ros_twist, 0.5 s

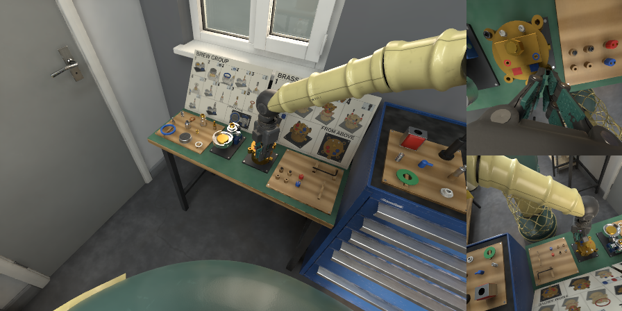R 689 206 840, 0 0 -100, -52 -85 0, 8. Camera 120 36 1473, 60 31 -74, 46 -89 0

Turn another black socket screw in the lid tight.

twist: {linear: {x: -0.006, y: -0.015, z: 0.003}, angular: {x: 0.00, y: 0.00, z: 0.74}}
gripper: {position: 0.023}
